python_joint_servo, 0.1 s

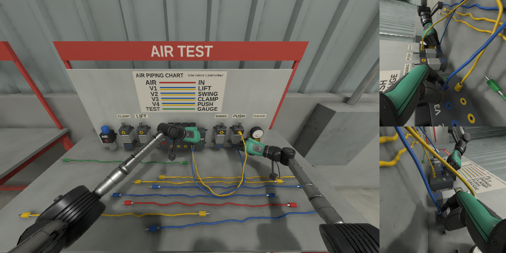R joints 36 27 -7 51 107 -63 -132, 644 -272 907, 75 30 -59, 1 89 46, 0, tips 16 37 124, 17 59 126, 7 45 62, -11 43 56, -22 42 51. L joints 51 13 -44 74 51 -51 -69, 640 -15 959, 66 1 -75, -1 100 -1, 1, tips 16 -36 124, 16 -60 125, 7 -45 63, -10 -43 56, -22 -42 51. Torso joints 317. Base. Head 0 30. Camera 112 0 1394, 84 0 -54, 0 -100 0
right.servo_j([0.630, 0.472, -0.125, 0.896, 1.861, -1.098, -2.311])
right.gripper.move(0.000)
right.move_thumb(0.016, 0.037, 0.124)
right.move_index(0.017, 0.059, 0.126)
right.move_middle(0.007, 0.045, 0.062)
right.move_ring(-0.011, 0.043, 0.056)
right.move_little(-0.022, 0.042, 0.051)
left.servo_j([0.887, 0.235, -0.770, 1.297, 0.897, -0.891, -1.203])
left.gripper.move(0.001)
left.move_thumb(0.016, -0.036, 0.124)
left.move_index(0.016, -0.060, 0.125)
left.move_middle(0.007, -0.045, 0.063)
left.move_ring(-0.010, -0.043, 0.056)
left.move_little(-0.022, -0.042, 0.051)
torso.move(0.317)
base.move(0.000, 0.000, 0.000)
head.move(-0.002, 0.520)

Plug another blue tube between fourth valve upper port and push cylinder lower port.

right.servo_j([0.686, 0.454, -0.131, 0.809, 1.856, -1.103, -2.347])
right.move_thumb(0.019, 0.067, 0.109)
right.move_index(0.022, 0.028, 0.110)
right.move_middle(0.007, 0.046, 0.062)
right.move_ring(-0.010, 0.043, 0.056)
left.servo_j([0.894, 0.227, -0.770, 1.276, 0.902, -0.887, -1.213])
left.gripper.move(0.000)
left.move_thumb(0.017, -0.054, 0.117)
left.move_index(0.019, -0.042, 0.118)
left.move_little(-0.021, -0.042, 0.051)
head.move(0.001, 0.518)
